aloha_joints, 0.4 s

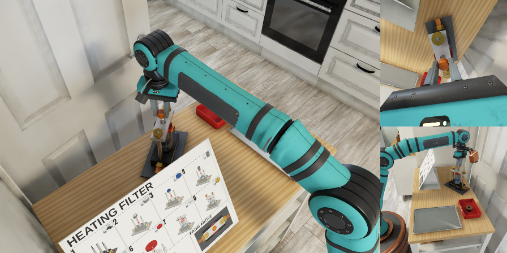R joints -22 18 64 0 97 61, 776 293 217, 0 0 -100, 62 79 0, 24. Camera 154 507 893, 59 -30 -75, -45 -89 0
[-0.390, 0.323, 1.118, -0.003, 1.697, 1.057, 0.22]

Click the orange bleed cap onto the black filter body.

[-0.389, 0.319, 1.137, -0.003, 1.683, 1.056, 0.00]
